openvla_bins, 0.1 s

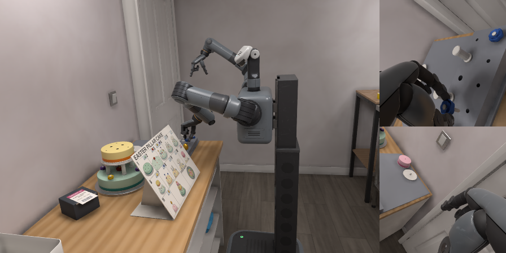R 61 -377 2061, 9 95 28, -98 13 -15, 71, tips 17 -13 122, 29 104 124, 6 43 75, -13 40 66. L -17 75 1778, -18 98 11, 77 21 -60, 9, tips 16 -29 123, 25 -64 125, 6 -44 67, -13 -41 59. Base. Camera 671, -8 -95 -29

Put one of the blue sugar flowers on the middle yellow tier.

128 128 128 128 128 128 186 128 128 128 128 128 128 128 128 128 128 128 128 119 118 114 128 128 128 0 128 128 128 128 128 128 128 128 128 128 128 128 128 128 128
